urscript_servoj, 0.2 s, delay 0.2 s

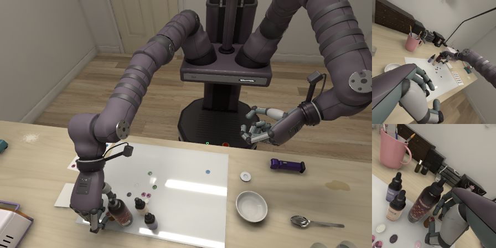R joints 2 75 -10 21 2 40 -12, 893 -278 770, 11 8 -99, 99 6 11, 6, tips 16 26 121, 16 58 123, 7 35 80, -9 33 70, -22 32 62. L joints -25 48 -47 76 79 79 -25, 629 59 917, -40 -83 -38, -91 32 27, 10, tips 15 -23 121, 16 -61 123, 7 -35 80, -9 -32 70, -22 -32 62. Torso joints 389. Camera 1041 -12 1338, -66 -15 -73, -18 98 -4
servoj([0.0334, 1.3163, -0.1691, 0.3713, 0.0297, 0.6921, -0.2075]) # right
rq_move(242) # right
set_thumb([0.016, 0.026, 0.121]) # right
set_index([0.016, 0.058, 0.123]) # right
set_middle([0.007, 0.035, 0.080]) # right
set_ring([-0.009, 0.033, 0.070]) # right
set_little([-0.022, 0.032, 0.062]) # right
servoj([-0.4297, 0.8367, -0.8155, 1.3319, 1.3801, 1.3779, -0.4437]) # left
rq_move(232) # left
set_thumb([0.015, -0.023, 0.121]) # left
set_index([0.016, -0.061, 0.123]) # left
set_middle([0.007, -0.035, 0.080]) # left
set_ring([-0.009, -0.032, 0.070]) # left
set_little([-0.022, -0.032, 0.062]) # left
set_torso([0.389])

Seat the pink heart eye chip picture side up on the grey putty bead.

servoj([0.0264, 1.2960, -0.1743, 0.3839, 0.0317, 0.7003, -0.2046]) # right
rq_move(243) # right
set_ring([-0.009, 0.032, 0.070]) # right
rq_move(231) # left
set_thumb([0.016, -0.022, 0.122]) # left
set_index([0.016, -0.062, 0.123]) # left
set_middle([0.007, -0.035, 0.079]) # left
set_little([-0.022, -0.032, 0.063]) # left
